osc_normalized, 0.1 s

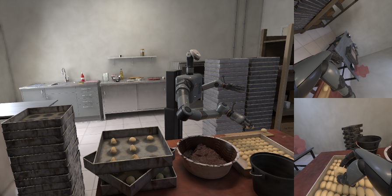R 575 -165 197, 64 39 -66, 58 -81 9, 23, tips 17 25 124, 25 65 125, 6 65 124, -13 41 66. L 436 352 386, 87 -50 2, -47 -80 37, 96, tips 17 13 122, 29 -106 123, 6 -107 125, -18 -107 121. Base. Camera 658 -1586 722, -56 80 -23, 83 56 -4

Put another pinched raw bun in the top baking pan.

[-0.031, -0.134, 0.048, 0.004, -0.005, -0.036, 0.58, 0.000, 0.000, 0.000, 0.000, 0.000, 0.000, 0.000, 0.000, 0.000, 0.000, 0.000, 0.000, 0.000, 0.000, 0.000, 0.000, 0.000, 0.000, -1.00, 0.000, 0.000, 0.000, 0.000, 0.000, 0.000, 0.000, 0.000, 0.000, 0.000, 0.000, 0.000, 0.000, 0.000, 0.000]
